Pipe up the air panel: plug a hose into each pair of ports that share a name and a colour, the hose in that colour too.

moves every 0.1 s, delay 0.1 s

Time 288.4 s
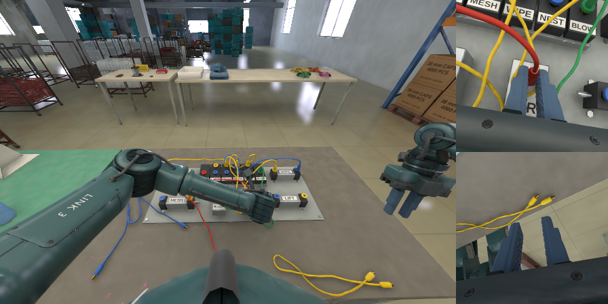C539 R613598304490594467596500472024e632540248 L519626342499572570600500501012e450559308 E498539

hold
hold
hold
L500496497
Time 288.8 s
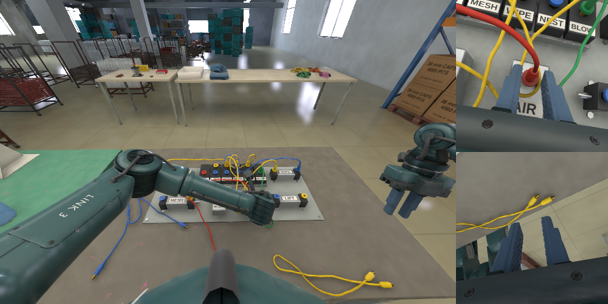C539 R613598304490594467596500472024e632540248 L519626342499571571600500501024e450559308 E498539

R500500500 L500491495
L500484492e499488503
L500478489499499500497
L498473488493497500500
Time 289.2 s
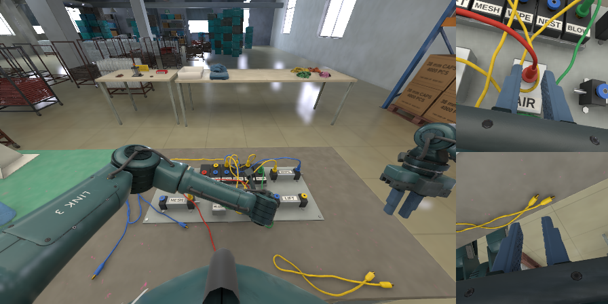C539 R613598304490594467596500472024e632540248 L520619338499571570600500501024e450555309 E498539

L495473488487495500500
L491475483484494499500
L488479475483494499500
L485484468483494498500
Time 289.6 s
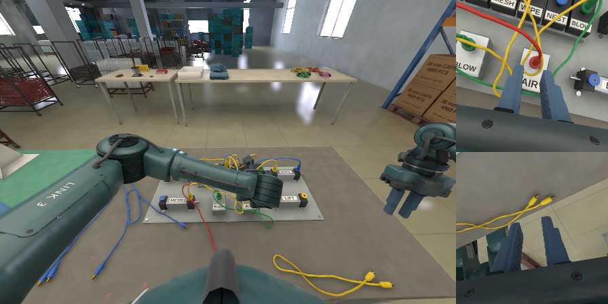C539 R613598304490594467596500472024e632540248 L516608330495585553600500509021e445550310 E498539

L483490462483494498500
L482495458483493498500
L481499455482493497500
L479501454482493497500
